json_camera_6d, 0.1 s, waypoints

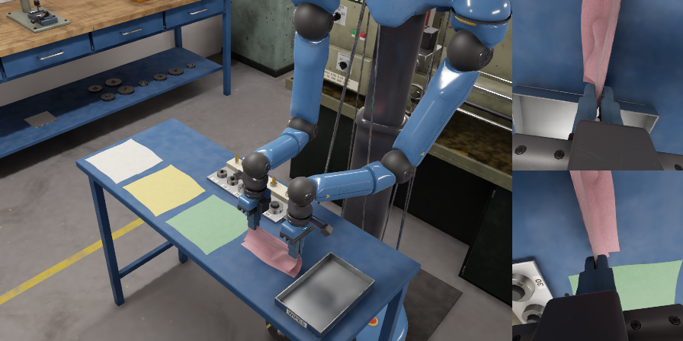R -7 164 1567, -3 80 60, -70 41 -58, 2. L 112 233 1476, -3 80 59, 70 -41 59, 8. Base. Camera 1141, 3 -80 -59
{"right": {"position": [-0.007, 0.164, 1.567], "rotation": [0.715, 0.433, -0.549, -0.699, 0.413, -0.584], "gripper": 0.002}, "left": {"position": [0.112, 0.233, 1.476], "rotation": [-0.714, -0.432, 0.550, 0.699, -0.408, 0.587], "gripper": 0.008}, "base": [0.000, 0.000, 0.000]}

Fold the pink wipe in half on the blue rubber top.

{"right": {"position": [0.000, 0.167, 1.577], "rotation": [0.715, 0.434, -0.549, -0.699, 0.413, -0.584], "gripper": 0.000}, "left": {"position": [0.119, 0.237, 1.486], "rotation": [-0.713, -0.436, 0.548, 0.700, -0.408, 0.586], "gripper": 0.008}, "base": [0.000, 0.000, 0.000]}
